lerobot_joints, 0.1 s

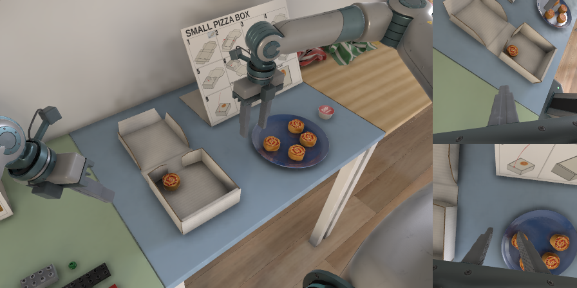R joints 100 32 -96 108 97 -86 73, 569 -118 820, 0 0 -100, 5 -100 0, 55. L joints 81 68 -70 112 111 -82 1, 527 305 863, 2 -47 -88, -68 -65 34, 0. Torso joints 523. Base. Camera 71 332 1421, 59 -39 -71, -54 -84 1
{"right_j1.pos": 99.5, "right_j2.pos": 31.8, "right_j3.pos": -96.2, "right_j4.pos": 107.6, "right_j5.pos": 97.1, "right_j6.pos": -86.0, "right_j7.pos": 72.6, "right_grip.pos": 43, "left_j1.pos": 81.0, "left_j2.pos": 68.4, "left_j3.pos": -69.5, "left_j4.pos": 111.9, "left_j5.pos": 110.8, "left_j6.pos": -82.0, "left_j7.pos": 1.4, "left_grip.pos": 0, "t1.pos": 523.0, "forward.pos": 0.0, "left.pos": 0.0, "turn_left.pos": 0.0}

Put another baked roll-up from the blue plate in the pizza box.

{"right_j1.pos": 99.7, "right_j2.pos": 39.6, "right_j3.pos": -97.2, "right_j4.pos": 110.4, "right_j5.pos": 96.6, "right_j6.pos": -86.5, "right_j7.pos": 67.6, "right_grip.pos": 43, "left_j1.pos": 81.0, "left_j2.pos": 68.4, "left_j3.pos": -69.5, "left_j4.pos": 111.9, "left_j5.pos": 110.8, "left_j6.pos": -82.0, "left_j7.pos": 1.3, "left_grip.pos": 0, "t1.pos": 523.0, "forward.pos": 0.0, "left.pos": 0.0, "turn_left.pos": 0.0}
